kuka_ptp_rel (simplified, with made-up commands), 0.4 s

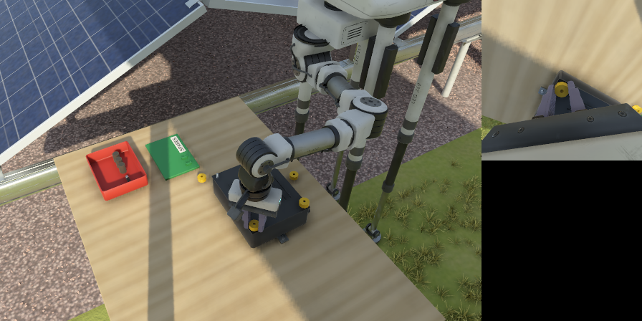R joints -79 98 81 77 84 101 140, 693 384 85, 0 0 -100, 66 -75 0, 24. Torso joints 558. Base. Camera 1036 903 914, -36 -61 -70, -86 51 0

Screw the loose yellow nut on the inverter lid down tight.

PTP_REL {A1 0.14, A2 0.04, A3 0.08, A4 -0.14, A5 0.01, A6 0.17, A7 3.07}
GRIP(39.2)
